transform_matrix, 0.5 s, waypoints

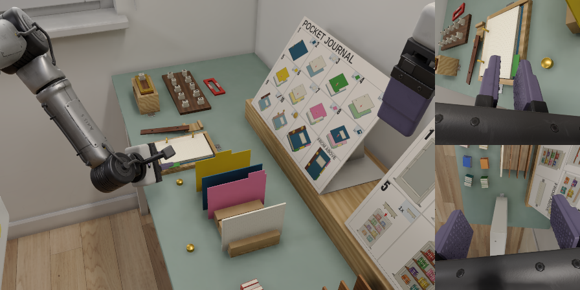R 544 33 543, -2 13 -99, 95 30 2, 94. L 329 543 97, 72 55 -42, 2 -62 -78, 19. Base. Camera 229 -244 768, 23 75 -62, 96 -30 0
right matrix: -0.302 0.953 -0.022 0.544 0.944 0.302 0.133 0.033 0.133 0.019 -0.991 0.543; gripper: 0.094
left matrix: 0.690 0.019 0.724 0.329 -0.558 -0.622 0.549 0.543 0.461 -0.783 -0.418 0.097; gripper: 0.019
base: 0.000 0.000 0.000

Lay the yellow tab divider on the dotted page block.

left matrix: 0.674 0.030 0.738 0.361 -0.205 -0.952 0.226 0.511 0.710 -0.304 -0.635 0.123
